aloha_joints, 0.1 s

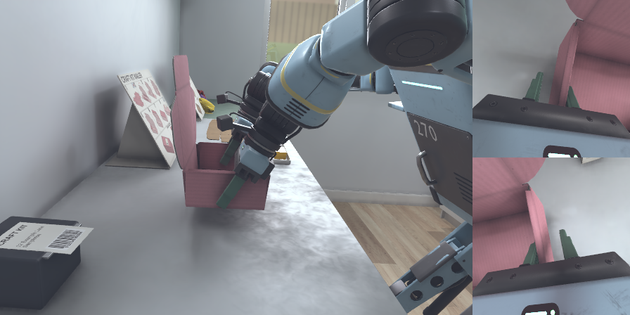R joints 111 39 -88 108 58 -79 71, 574 -162 74, 43 1 -90, 1 -100 -1, 33. L joints 139 23 -125 107 -114 55 -86, 571 100 67, 49 -3 -87, -2 -100 2, 32. Torso joints 365. Base. Camera 573 792 343, -3 -96 -27, -100 1 6
[2.421, 0.397, -2.183, 1.866, -1.993, 0.964, -1.496, 0.29, 1.939, 0.685, -1.539, 1.885, 1.017, -1.379, 1.242, 0.30, 0.365, 0.000, 0.000, 0.000]

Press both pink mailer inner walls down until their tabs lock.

[2.393, 0.407, -2.212, 1.829, -2.063, 0.924, -1.476, 0.28, 1.918, 0.663, -1.550, 1.823, 0.970, -1.327, 1.216, 0.28, 0.362, 0.000, 0.000, 0.000]
